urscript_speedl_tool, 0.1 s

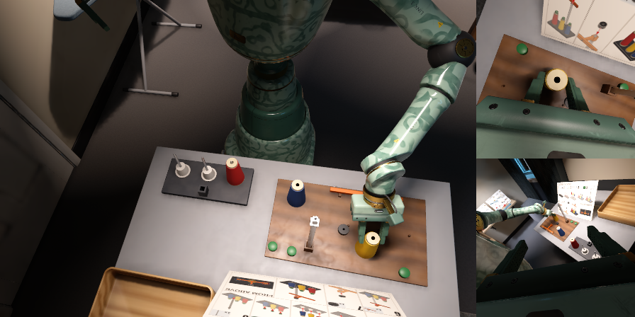R -299 504 670, 65 40 -64, -75 23 -62, 110. L 240 927 268, -2 87 -50, -100 2 7, 39. Base. Camera 1020, -9 87 48, 99 10 0

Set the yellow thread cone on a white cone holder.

speedl(in_tool([0.000, 0.000, 0.000, 0.00, 0.00, 0.00]), a=5) # right
rq_move(0) # right
speedl(in_tool([0.033, 0.002, -0.073, -0.05, -0.02, 0.08]), a=5) # left
rq_move(189) # left
set_base([0.000, 0.000, 0.00])
